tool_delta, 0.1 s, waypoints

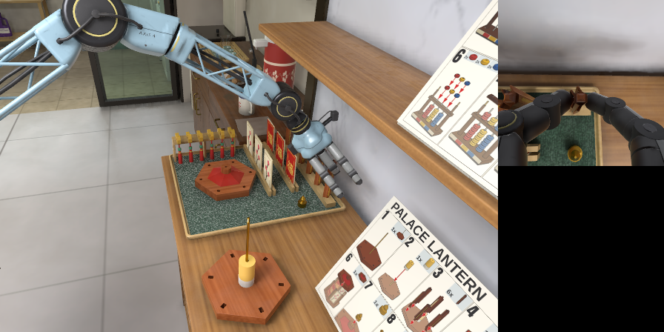R 266 607 895, 61 79 10, 23 -5 -97, 13, tips 0 -22 175, 30 123 158, 0 14 176, -30 124 158. Base. Camera 1533, 2 57 82, 100 -3 0

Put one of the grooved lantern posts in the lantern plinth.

R506501493500500500487t500517493i500493505m500476487r500493506 B500500500
